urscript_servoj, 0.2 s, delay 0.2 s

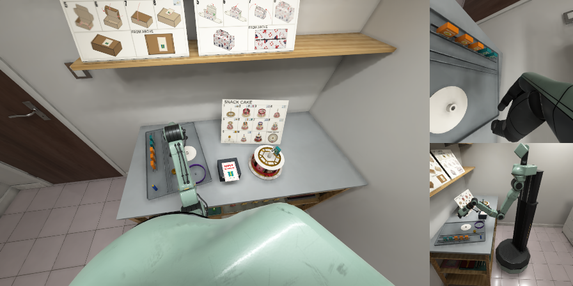R joints 26 19 111 -2 -83 -53, 623 -290 968, 8 -60 -79, 97 23 -7, 11, tips 19 35 149, 21 78 150, 8 52 90, -14 48 79. Torso joints 638. Base. Head -43 52. Camera 85 -51 1611, 45 -42 -79, -68 -73 0
servoj([0.4461, 0.3292, 1.9437, -0.0285, -1.4464, -0.9309])
rq_move(230)
set_thumb([0.019, 0.035, 0.149])
set_index([0.021, 0.078, 0.150])
set_middle([0.008, 0.052, 0.090])
set_ring([-0.014, 0.048, 0.079])
set_torso([0.638])
set_base([0.000, 0.000, 0.0000])
set_head([-0.7487, 0.9063])

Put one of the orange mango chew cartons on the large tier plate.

servoj([0.3989, 0.3557, 1.8418, 0.1511, -1.3992, -1.1037])
set_thumb([0.020, 0.034, 0.149])
set_index([0.021, 0.077, 0.150])
set_ring([-0.014, 0.049, 0.079])
set_base([0.000, 0.000, -0.0004])
